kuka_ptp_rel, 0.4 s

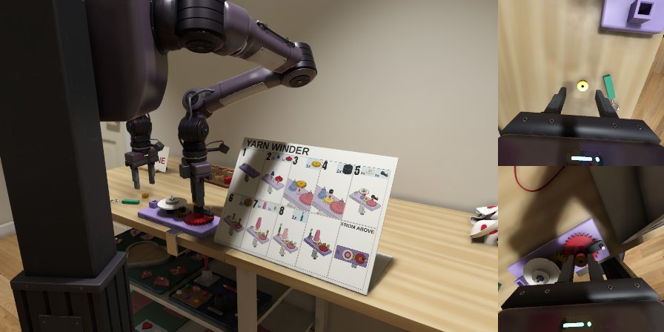R joints 69 43 -107 119 -69 -29 37, 304 -142 86, 0 0 -100, -81 -58 0, 24. L joints 72 17 -103 61 -66 -7 15, 537 107 55, 0 0 -100, -87 50 0, 56. Torso joints 852. Base. Camera -680 -385 482, 96 9 -28, 9 -100 -2

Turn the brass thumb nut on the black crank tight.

R: PTP_REL {A1 -4.76, A2 0.67, A3 5.26, A4 -0.80, A5 -2.95, A6 -1.72, A7 47.00}
R: GRIP(18.1)
L: PTP_REL {A1 -0.08, A2 -0.10, A3 -0.05, A4 -0.24, A5 0.09, A6 0.06, A7 -0.11}
